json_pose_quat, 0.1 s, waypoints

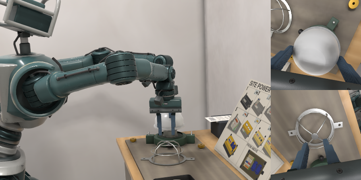R 478 -226 111, 1 2 -100, -92 39 0, 34. L 554 -48 125, -2 -20 -98, 13 97 -21, 104. Base. Camera -58 -1662 545, 28 94 -18, 95 -29 -5
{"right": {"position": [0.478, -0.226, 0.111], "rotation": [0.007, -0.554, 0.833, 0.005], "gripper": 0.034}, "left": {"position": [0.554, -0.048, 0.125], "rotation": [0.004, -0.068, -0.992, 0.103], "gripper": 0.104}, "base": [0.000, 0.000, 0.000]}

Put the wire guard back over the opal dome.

{"right": {"position": [0.475, -0.235, 0.111], "rotation": [0.002, -0.533, 0.846, 0.002]}, "left": {"position": [0.555, -0.052, 0.113], "rotation": [0.002, -0.070, -0.992, 0.104], "gripper": 0.094}}
